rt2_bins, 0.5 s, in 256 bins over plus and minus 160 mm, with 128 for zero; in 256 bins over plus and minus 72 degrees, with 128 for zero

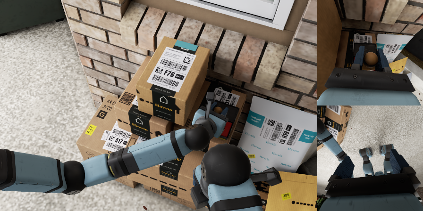R 563 19 1001, 0 0 -100, 0 -100 0, 94. L 780 360 739, 74 56 -37, 60 -80 0, 30. Camera 395 -155 1674, 18 54 -82, 94 -35 -2

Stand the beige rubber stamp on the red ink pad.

0 128 128 128 128 128 128 0 129 129 119 128 128 128 187
